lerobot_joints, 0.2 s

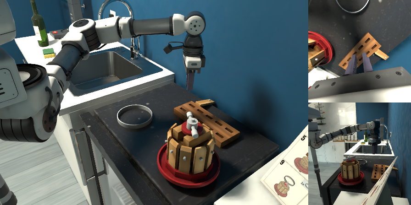R joints -44 103 84 93 76 95 -8, 772 -36 164, 0 0 -100, 67 74 0, 18. Torso joints 656. Base. Camera 175 -510 568, 56 63 -54, 75 -67 0
{"j1.pos": -43.9, "j2.pos": 103.4, "j3.pos": 83.6, "j4.pos": 92.6, "j5.pos": 76.2, "j6.pos": 95.5, "j7.pos": -8.1, "grip.pos": 16, "t1.pos": 656.1, "forward.pos": 0.0, "left.pos": 0.0, "turn_left.pos": 0.0}

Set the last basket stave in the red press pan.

{"j1.pos": -43.2, "j2.pos": 102.8, "j3.pos": 83.8, "j4.pos": 91.0, "j5.pos": 77.0, "j6.pos": 95.7, "j7.pos": -1.1, "grip.pos": 45, "t1.pos": 656.1, "forward.pos": 0.0, "left.pos": -0.1, "turn_left.pos": 0.0}
